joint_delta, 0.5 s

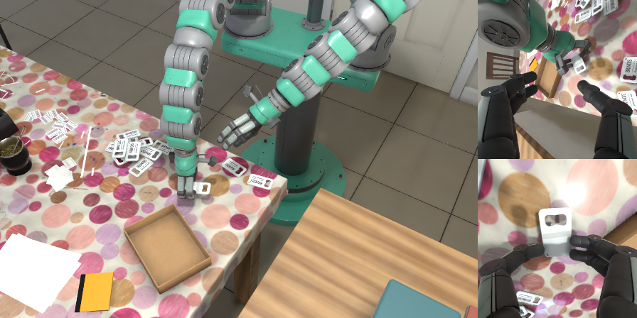R joints -22 20 9 13 -7 21 -10, 756 -79 798, 5 7 -100, 95 30 7, 34, tips 0 -27 129, 12 25 131, -12 25 131. L joints -18 7 24 27 -5 4 -31, 701 22 977, 54 -54 -65, -71 11 -69, 62, tips 0 40 145, 12 -39 146, -12 -39 146. Camera 1455 380 1879, -60 -27 -76, -41 91 0

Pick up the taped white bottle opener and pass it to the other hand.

R490459589544552439343485t500508498i500493498m500493498 L480509490500517488521501t500500500i500500500m500500500
